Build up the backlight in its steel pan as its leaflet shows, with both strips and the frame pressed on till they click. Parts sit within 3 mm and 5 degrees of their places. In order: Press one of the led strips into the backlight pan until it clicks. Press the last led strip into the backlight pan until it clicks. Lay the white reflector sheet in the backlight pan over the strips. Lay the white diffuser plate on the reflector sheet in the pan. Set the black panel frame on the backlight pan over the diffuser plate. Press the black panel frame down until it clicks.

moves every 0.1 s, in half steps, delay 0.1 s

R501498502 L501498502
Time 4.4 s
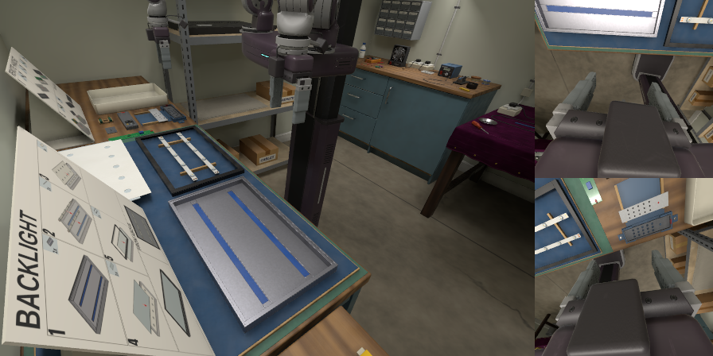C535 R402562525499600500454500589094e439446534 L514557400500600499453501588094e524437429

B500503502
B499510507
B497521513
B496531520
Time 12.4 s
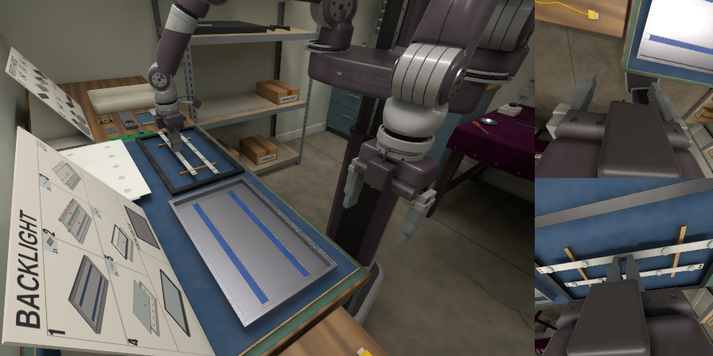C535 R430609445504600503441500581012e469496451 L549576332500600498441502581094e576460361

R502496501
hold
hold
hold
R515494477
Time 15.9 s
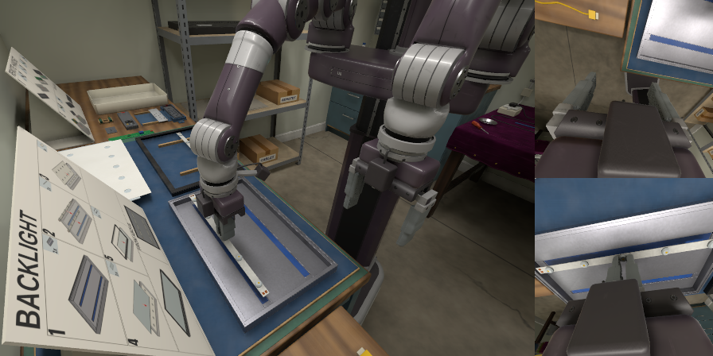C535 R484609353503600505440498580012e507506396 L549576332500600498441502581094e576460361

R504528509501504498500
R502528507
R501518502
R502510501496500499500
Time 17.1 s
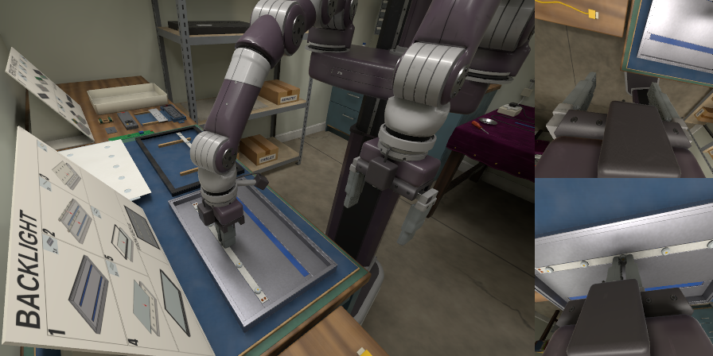C535 R484616353505600503442501581012e506513397 L550575332500600498441502581094e576460361

R504518501
R504512501
R504506501
R504498501
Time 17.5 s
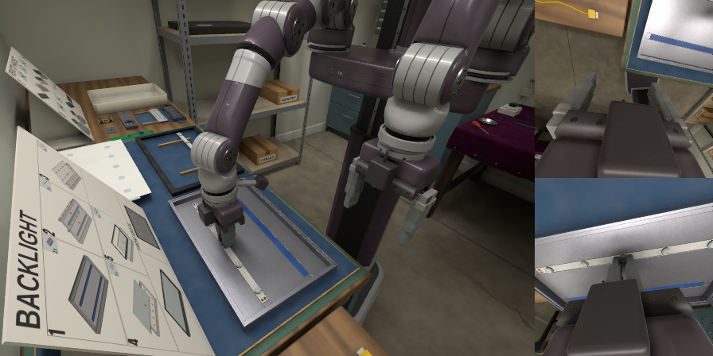C535 R484616353505600503442501581012e506513397 L549575332500600498441502581094e576460361

R504494501
R504492501
hold
hold
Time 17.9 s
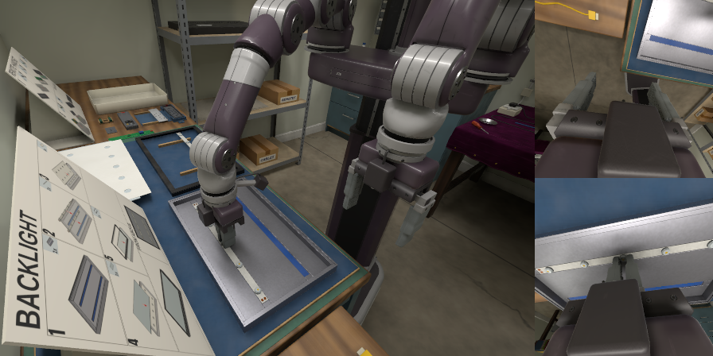C535 R484616353506600503442501581012e506512396 L549576332500600498441502581094e576460361

R501492502
R501492502500500500512
hold
R501496502
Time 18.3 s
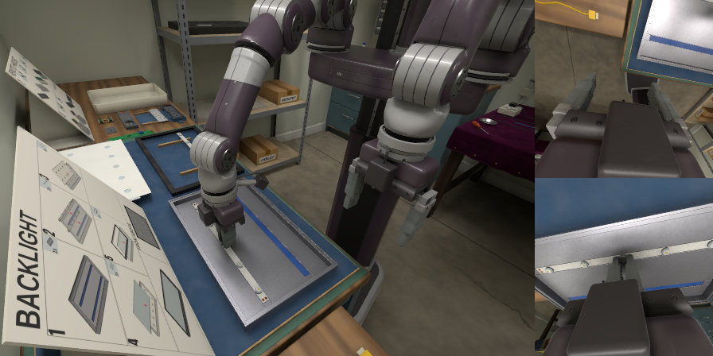C535 R484616353506600503441501581023e506511396 L549576332500600498441502581094e576460361

hold
hold
hold
hold
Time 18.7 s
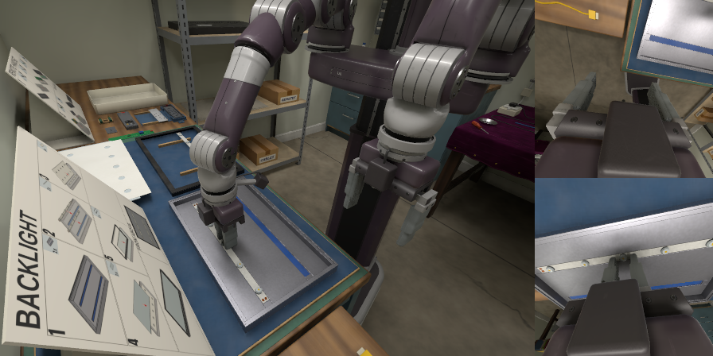C535 R484616353506600503441501581024e506512396 L549576332500600498441502581094e576460361

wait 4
R503498503
hold
hold
hold
R499470504
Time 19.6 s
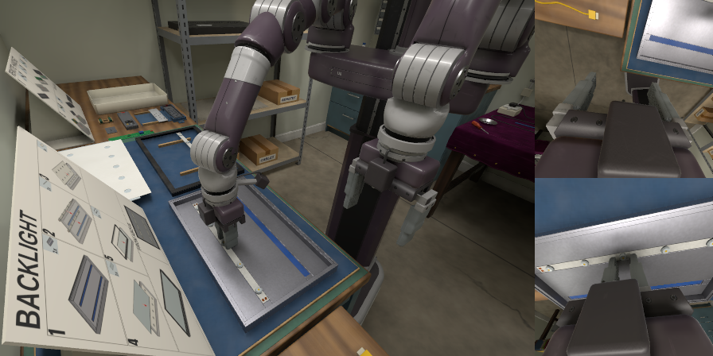C535 R485616353506600503441501581024e506511396 L549576332500600498441502581094e576460361

R497446512498500501508
R486440542
R475454574500500500500
R465468596
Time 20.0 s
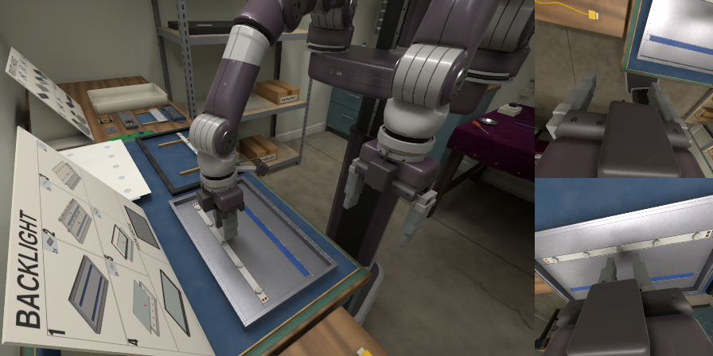C535 R483608356505600502441502581032e505500397 L549576332500600498441501581094e576460361

R460480605502500499500
R460486607
R462488606
R462490606
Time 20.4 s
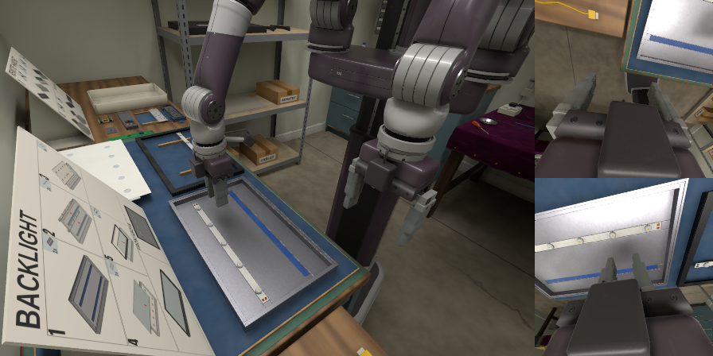C535 R475603377506600502441502581032e497488406 L549576332500600498441502581094e576460361

R462492608
R462494608
R462498608
R462500608e454490560 Le500502500
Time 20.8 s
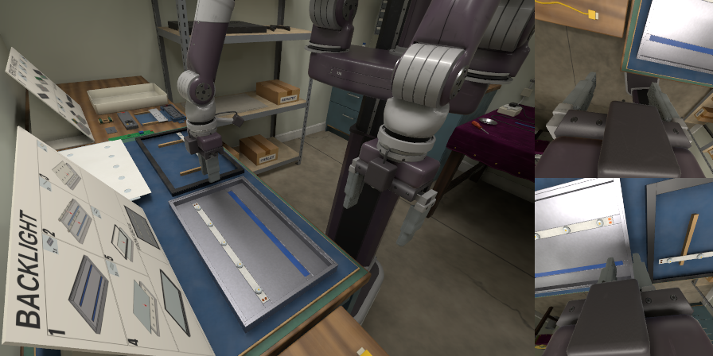C535 R467601399506600502441502581032e489482418 L549576332500600498441502581094e576460361

R460500605
R460502605
R462504606
R462504606
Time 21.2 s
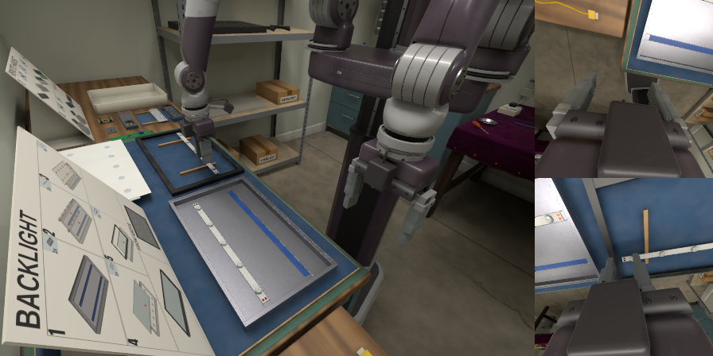C535 R458602420506600502441502581032e480480432 L549576332500600498441502581094e576460361

R460506605
R461506603
R464506600
R471506583
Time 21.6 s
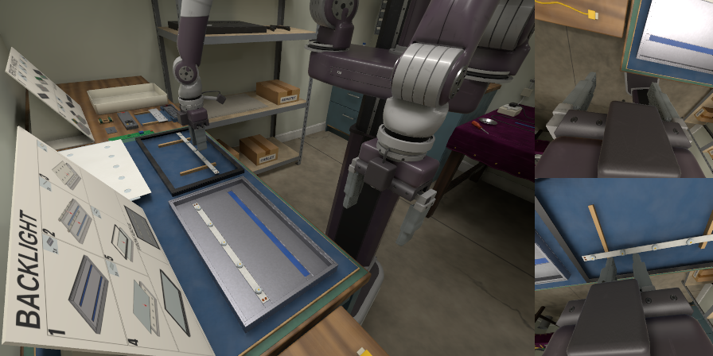C535 R451603439506600502441502581032e474482448 L549576332500600498441502581094e576460361

R478504562
R488502536
hold
hold
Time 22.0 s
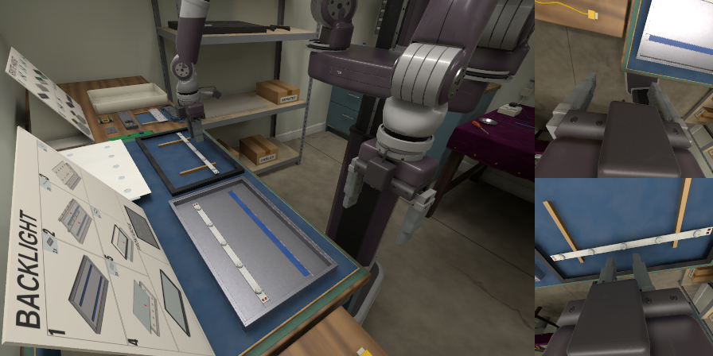C535 R445605455506600503441501581032e471484457 L549575332500600498441502581094e576460361

hold
hold
hold
hold
R502496499
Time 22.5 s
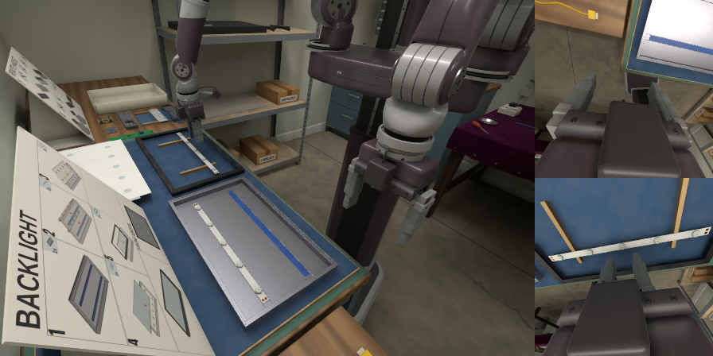C535 R444605456505600503441501581032e471484457 L549576332500600498441502581094e576460361

hold
hold
hold
R502516499
R503532497
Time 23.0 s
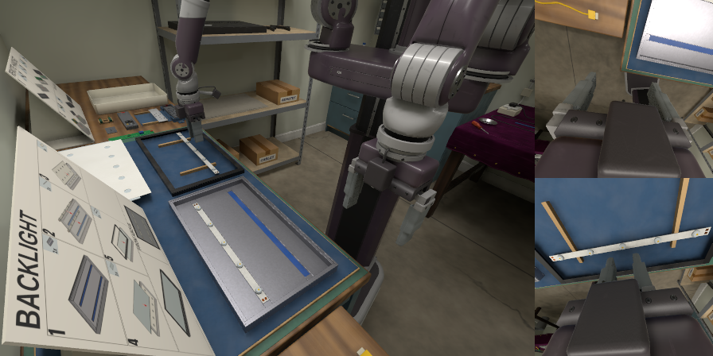C535 R444605455505600503441501581032e471484457 L549576332500600498441502581094e576460361

R502538499499498502500
R502534501
R502526501
R502516499
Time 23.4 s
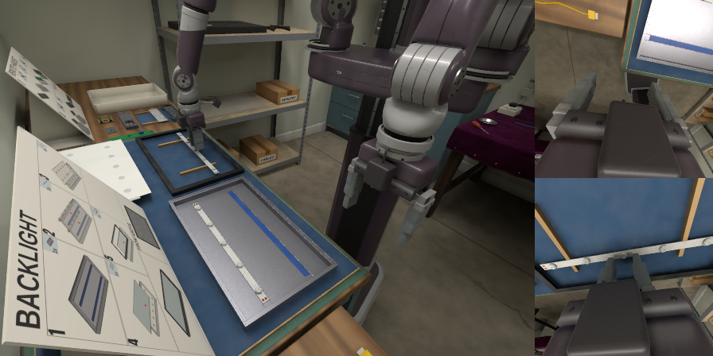C535 R444613455505600503441501580032e470491457 L549576332500600498441502581094e576460361

R502506501
hold
hold
R502498499500500500492
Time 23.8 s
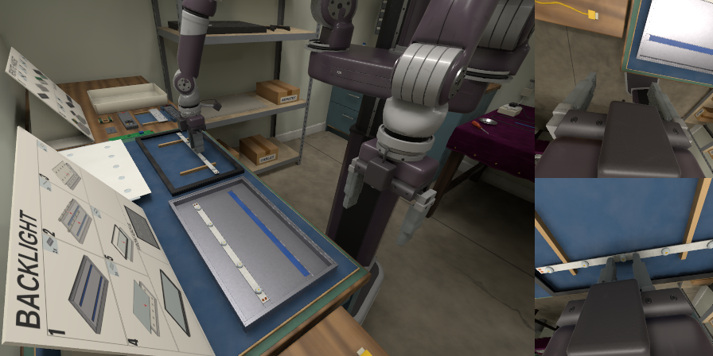C535 R444615455505600503441500580032e469493457 L549576332500600498441502581094e576460361

hold
R502498501500500500492
hold
R504498501500500500493
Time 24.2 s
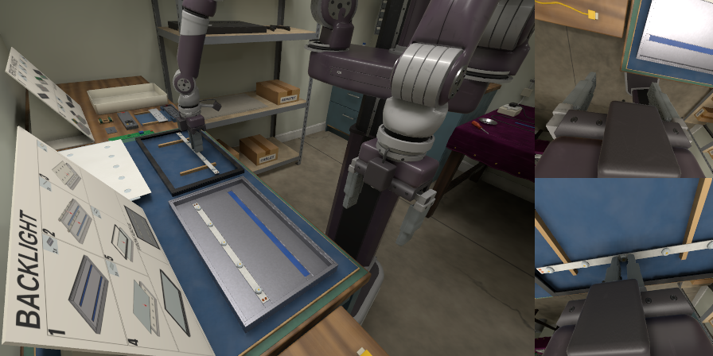C535 R444615455505600503441500580016e469493457 L549576332500600498441502581094e576460361

hold
R502496499
R502484501
R502472501500500500495
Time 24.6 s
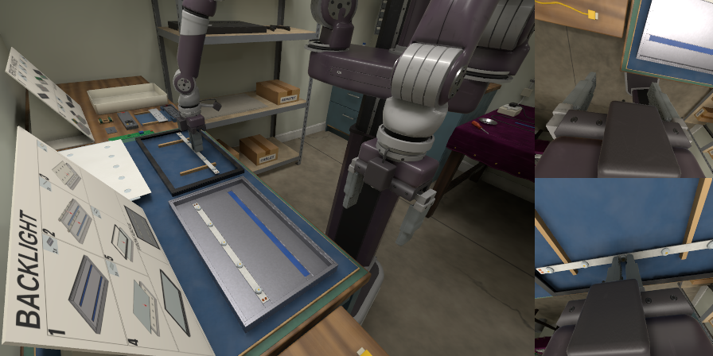C535 R444615455505600503441500580013e469493457 L549576332500600498441502581094e576460361

R504470501
R502472501
R502482501
hold
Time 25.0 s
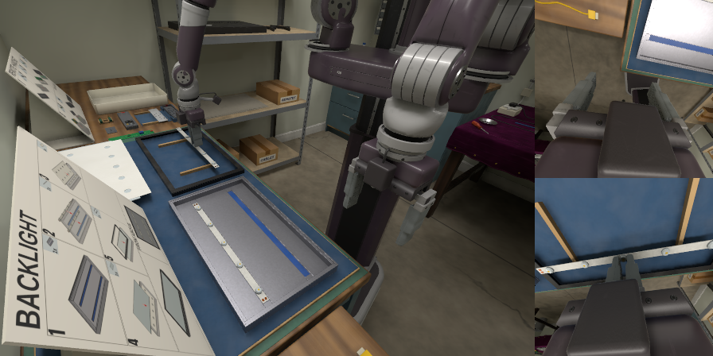C535 R444609455505600503441500580012e470488457 L549576332500600498441502581094e576460361

hold
R519494478
R536490454
R550486431
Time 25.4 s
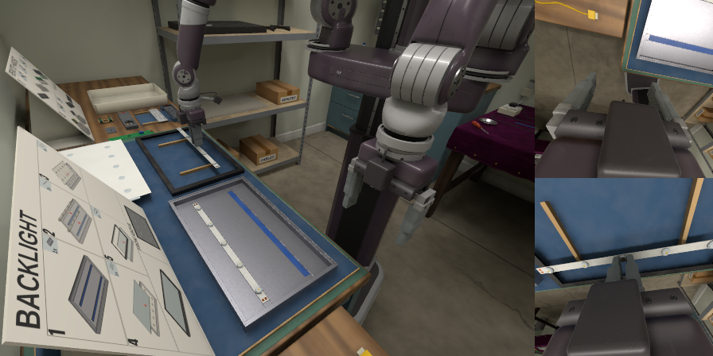C535 R446608452505600503441500581012e471487456 L549575332500600498441502581094e576460361

R561486417500500500500
R567488411
R567490411
R565490410
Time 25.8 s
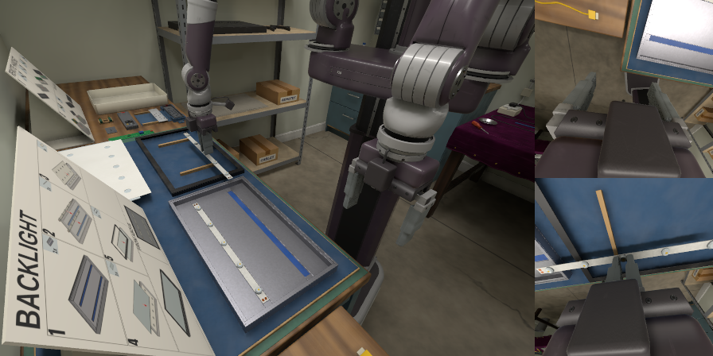C535 R458606435504600504441499580012e476483442 L549576332500600498441502581094e576460361

R567492411500498500500
R565494408
R565498408
R565500408
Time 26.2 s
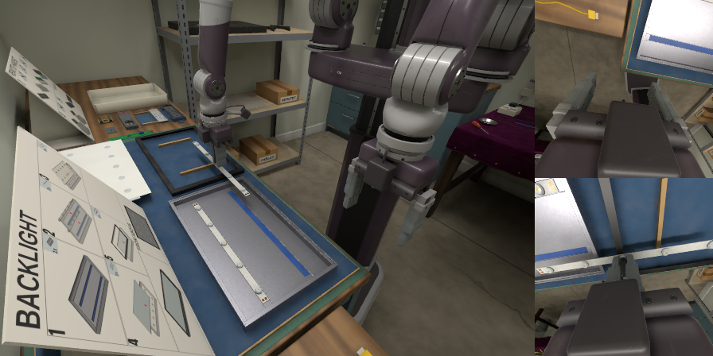C535 R472605416504600505440498580012e485481426 L549576332500600498441502581094e576460361

R565500408
R565502408
R565506410500500500500
R565508410
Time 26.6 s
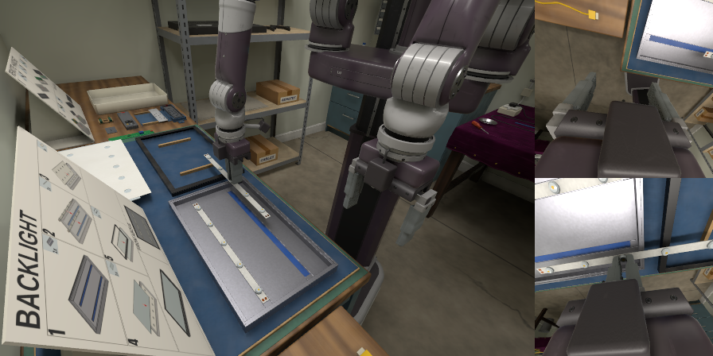C535 R484605399504600505440499580012e496482412 L549576332500600498441502581094e576460361

R565508410498498499500
R563510410498498499500
R560510413
R551510429
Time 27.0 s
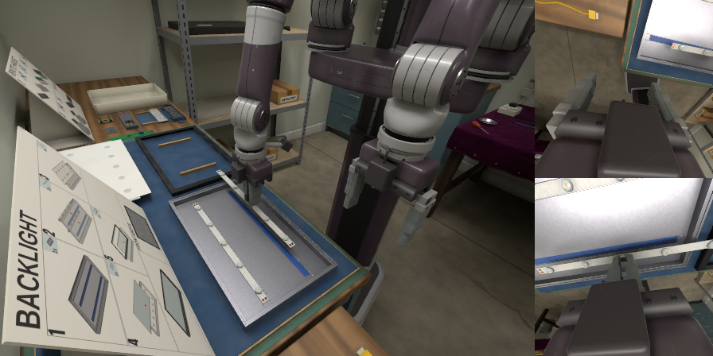C535 R497608380503600505439498579012e508486400 L549576332500600498441502581094e576460361

R537508448
R520504472
R507500490
hold
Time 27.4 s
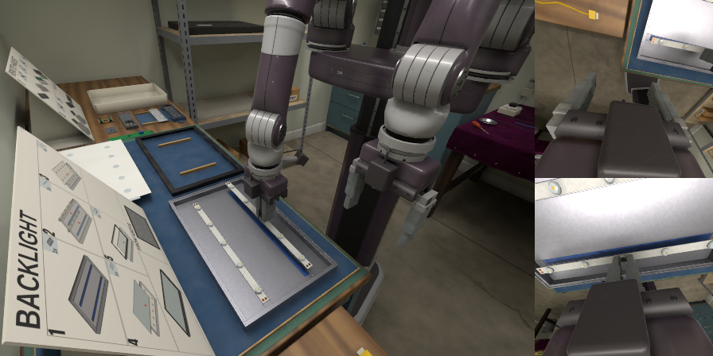C535 R505609368504600505439498579012e516490395 L549576332500600498441502581094e576460361

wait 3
R499498502
hold
hold
R499498502
hold
hold
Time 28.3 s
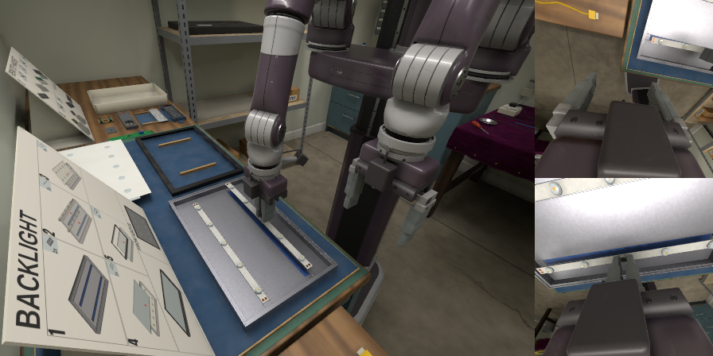C535 R505610368504600505439499579012e515490395 L549576332500600498441502581094e576460361

R501514504500502500500
R502528507500504500500
R500526506500504500500
R501518502
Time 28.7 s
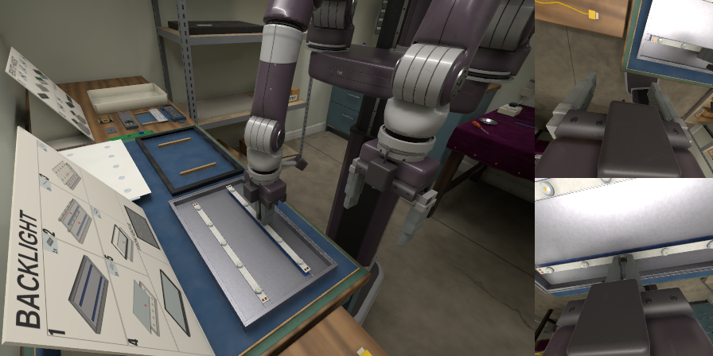C535 R505613368504600505441498580012e515493395 L549576332500600498441502581094e576460361

R502510499
R504506499498500499500
R502502501496500499500
R501504502497500497500
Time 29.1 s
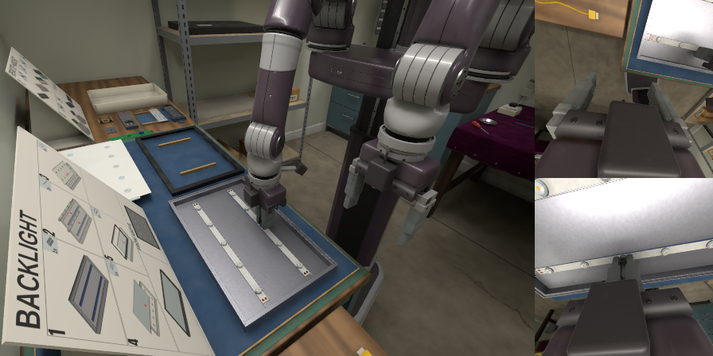C535 R505616368504600504441499581012e515496395 L549576332500600498441502581094e576460361

R499506502
R499510502
R499516502
R499520502
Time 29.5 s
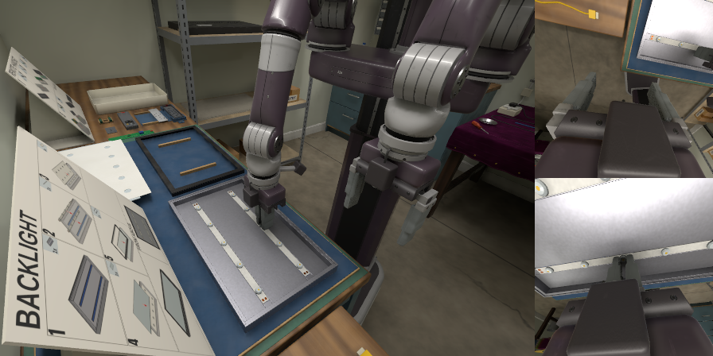C535 R505616368505600503441501581012e514497395 L549575332500600498441502581094e576460361

R499520502
hold
R500512500
R501506502
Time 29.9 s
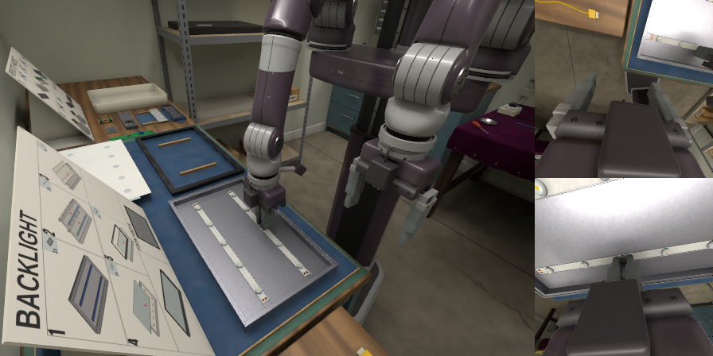C535 R505616368505600503441501581012e514497395 L550575332500600498441502581094e576460361

R501498502
R502492501
hold
hold
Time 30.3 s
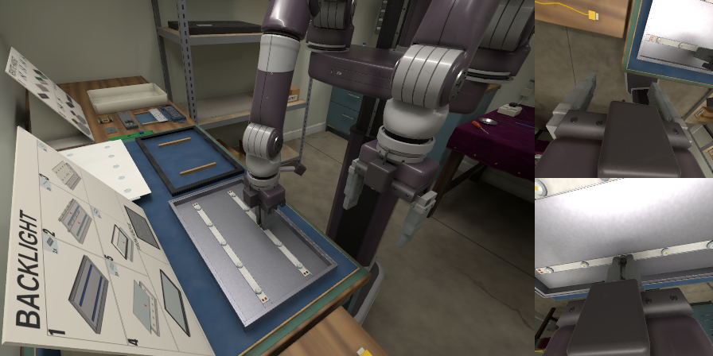C535 R505616368506600503441501581012e514496395 L549576332500600498441502581094e576460361

R501492502
hold
hold
R499496502500500500512
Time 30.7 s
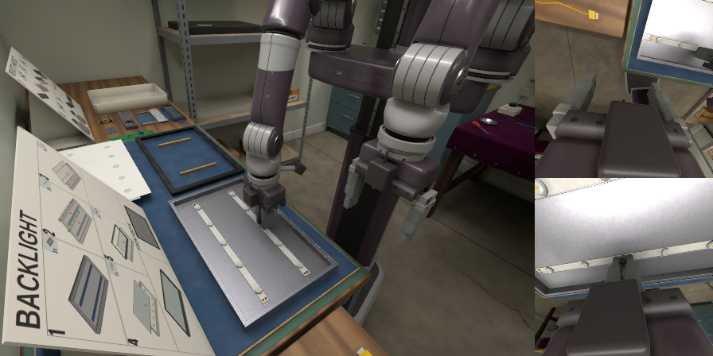C535 R505616368506600503441501581012e515496395 L549576332500600498441502581094e576460361

hold
R501496502
hold
hold
